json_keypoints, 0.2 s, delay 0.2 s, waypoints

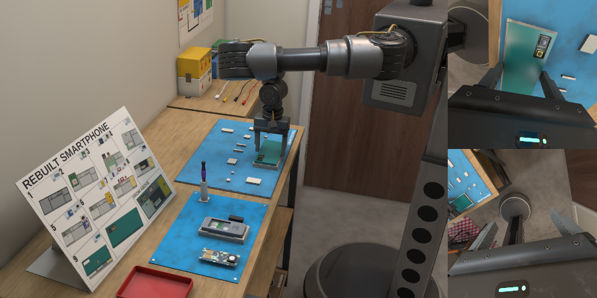R 376 -204 1235, 0 0 -100, 0 -100 0, 110. L 388 234 854, 0 0 -100, 97 24 0, 77. Camera -198 1481 1644, 45 -74 -50, -85 -53 0
{"right": {"points": [375.5, -203.9, 1354.8, 375.6, -138.9, 1234.8, 375.6, -268.9, 1234.8]}, "left": {"points": [388.6, 234.8, 974.3, 435.3, 246.2, 854.2, 341.5, 222.7, 854.4]}}

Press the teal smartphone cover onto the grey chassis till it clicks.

{"right": {"points": [375.9, -203.1, 1354.2, 375.9, -138.2, 1234.2, 375.9, -268.2, 1234.2]}, "left": {"points": [387.9, 234.8, 982.5, 440.2, 247.8, 862.8, 336.8, 221.7, 862.3]}}
